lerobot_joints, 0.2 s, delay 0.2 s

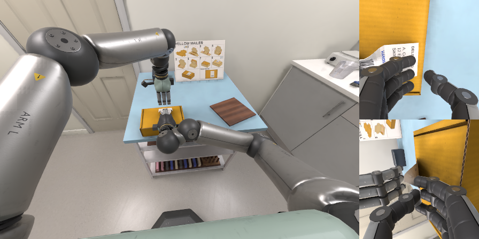R joints 52 20 -69 122 -44 -98 -68, 567 16 116, 91 4 -40, -40 -1 -92, 0, tips 0 -6 145, 23 2 145, 0 8 147, -23 -1 145. L joints 113 -5 -123 52 -73 35 -32, 672 20 133, 9 1 -100, 100 2 9, 13, tips 0 16 145, 23 -14 146, 0 -15 146, -23 -14 146. Torso joints 684. Base. Head -6 47. Camera 135 -9 550, 68 -7 -73, -10 -99 0
{"right_j1.pos": 52.1, "right_j2.pos": 20.2, "right_j3.pos": -68.6, "right_j4.pos": 121.8, "right_j5.pos": -43.9, "right_j6.pos": -97.8, "right_j7.pos": -67.6, "right_grip.pos": 0, "right_thumb_x.pos": 0.0, "right_thumb_y.pos": -6.0, "right_thumb_z.pos": 144.6, "right_index_x.pos": 23.0, "right_index_y.pos": 2.0, "right_index_z.pos": 144.9, "right_middle_x.pos": 0.0, "right_middle_y.pos": 7.5, "right_middle_z.pos": 146.8, "right_ring_x.pos": -23.0, "right_ring_y.pos": -0.9, "right_ring_z.pos": 145.0, "left_j1.pos": 113.1, "left_j2.pos": -4.8, "left_j3.pos": -123.2, "left_j4.pos": 52.3, "left_j5.pos": -73.2, "left_j6.pos": 34.9, "left_j7.pos": -31.6, "left_grip.pos": 11, "left_thumb_x.pos": 0.0, "left_thumb_y.pos": 16.5, "left_thumb_z.pos": 144.5, "left_index_x.pos": 23.0, "left_index_y.pos": -14.3, "left_index_z.pos": 146.2, "left_middle_x.pos": 0.0, "left_middle_y.pos": -14.6, "left_middle_z.pos": 146.4, "left_ring_x.pos": -23.0, "left_ring_y.pos": -14.3, "left_ring_z.pos": 146.4, "t1.pos": 683.9, "forward.pos": 0.0, "left.pos": 0.0, "turn_left.pos": 0.0, "pan.pos": -5.8, "tilt.pos": 46.9}

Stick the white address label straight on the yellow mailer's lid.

{"right_j1.pos": 52.2, "right_j2.pos": 20.2, "right_j3.pos": -68.6, "right_j4.pos": 121.6, "right_j5.pos": -43.9, "right_j6.pos": -97.6, "right_j7.pos": -67.5, "right_grip.pos": 0, "right_thumb_x.pos": 0.0, "right_thumb_y.pos": -0.9, "right_thumb_z.pos": 142.5, "right_index_x.pos": 23.0, "right_index_y.pos": 2.1, "right_index_z.pos": 144.8, "right_middle_x.pos": 0.0, "right_middle_y.pos": -2.3, "right_middle_z.pos": 142.1, "right_ring_x.pos": -23.0, "right_ring_y.pos": -1.1, "right_ring_z.pos": 145.0, "left_j1.pos": 113.2, "left_j2.pos": -4.4, "left_j3.pos": -123.1, "left_j4.pos": 52.7, "left_j5.pos": -73.2, "left_j6.pos": 34.7, "left_j7.pos": -31.6, "left_grip.pos": 11, "left_thumb_x.pos": 0.0, "left_thumb_y.pos": 16.7, "left_thumb_z.pos": 144.5, "left_index_x.pos": 23.0, "left_index_y.pos": -14.4, "left_index_z.pos": 146.2, "left_middle_x.pos": 0.0, "left_middle_y.pos": -14.7, "left_middle_z.pos": 146.0, "left_ring_x.pos": -23.0, "left_ring_y.pos": -14.4, "left_ring_z.pos": 146.3, "t1.pos": 683.9, "forward.pos": -0.1, "left.pos": 0.1, "turn_left.pos": 0.0, "pan.pos": -5.8, "tilt.pos": 46.9}
